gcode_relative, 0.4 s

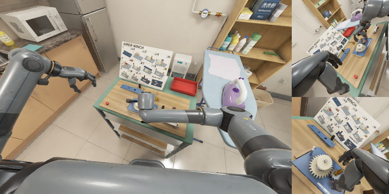R 480 26 72, 0 1 -100, 99 -17 0, 64, tips 16 6 124, 27 86 125, 6 86 125, -13 40 66. L 460 353 233, 0 0 -100, -71 71 0, 62, tips 17 -7 124, 27 -86 125, 6 -86 125, -13 -40 67. Camera 125 6 614, 61 5 -79, 8 -100 0

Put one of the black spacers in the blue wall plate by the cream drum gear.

T1 G91 G1 X0.1 Y0.1 Z2.8 A0.0 B0.0 C0.0 S69.7
T1 M100 (thumb) 0.1 1.0 0.1
T2 G91 G1 X0.0 Y0.0 Z0.0 A0.0 B0.0 C0.0 S62.7
